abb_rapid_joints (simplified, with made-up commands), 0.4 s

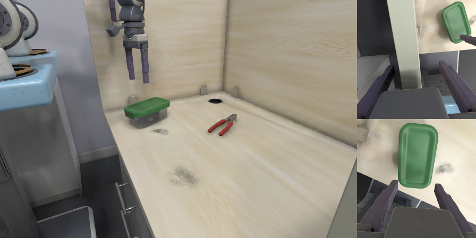R joints -30 26 119 1 35 7, 602 1 173, 0 1 -100, 38 -93 -1, 66. L joints 4 -4 117 0 68 -4, 574 204 364, 0 0 -100, 0 -100 0, 80. Torso joints 705. Camera 419 -707 340, 38 83 -41, 90 -43 -2
T_ROB_R: MoveAbsJ [-29.8,25.9,119.3,0.7,34.5,7.0], v10, fine, tool0;
T_ROB_R: g_MoveTo 65.7;
T_ROB_L: MoveAbsJ [3.7,-4.1,116.6,0.0,67.6,-3.8], v10, fine, tool0;
T_ROB_L: g_MoveTo 80.0;
Set_torso [705.0];

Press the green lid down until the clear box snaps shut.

T_ROB_R: MoveAbsJ [-29.6,21.0,123.9,0.9,35.0,6.7], v80, fine, tool0;
T_ROB_R: g_MoveTo 80.0;
T_ROB_L: MoveAbsJ [3.8,-4.1,116.6,0.0,67.5,-3.8], v10, fine, tool0;
